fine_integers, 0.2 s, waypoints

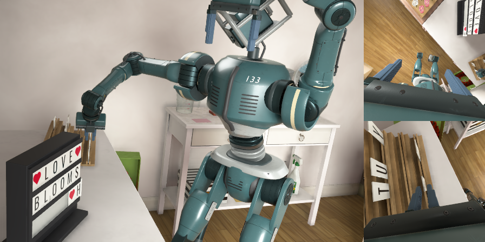R 235 -559 77, -33 -38 -87, -75 66 0, 15. L 399 121 556, 0 0 -100, 0 -100 0, 110. Base. Camera 1288 646 637, -78 -56 -28, -61 79 11
23501,-55877,7673,10870,-24142,2921,1505,39882,12052,55593,31410,9,12,11000,0,0,0

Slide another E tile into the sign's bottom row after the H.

23499,-55878,5974,10924,-24127,2861,1505,39874,12069,55608,31410,10,10,11000,42,14,1
